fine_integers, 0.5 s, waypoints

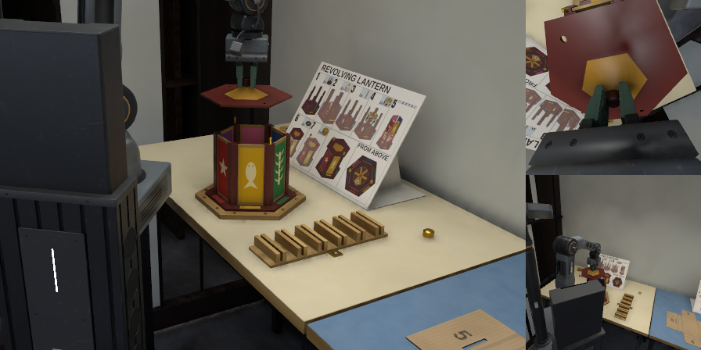R 265 -266 1089, 1 0 -100, -15 99 0, 18. Base. Camera -1200 -533 1449, 92 14 -37, 16 -99 2
26521,-26596,108910,-2310,31227,7,1850,0,0,0

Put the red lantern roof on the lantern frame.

23944,-28622,103627,-2049,31346,-47,0,-10,-1,-1
